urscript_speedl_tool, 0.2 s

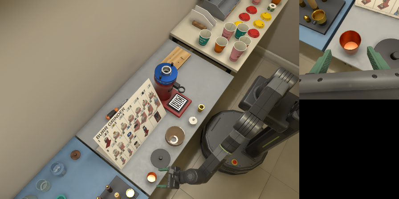R 102 1361 239, -71 70 9, 13 0 99, 76. Base. Camera 1450, 3 88 47, 100 -3 0

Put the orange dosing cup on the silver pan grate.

speedl(in_tool([-0.011, 0.015, 0.095, 0.00, 0.00, 0.00]), a=5)
rq_move(78)
set_base([0.000, 0.000, 0.00])
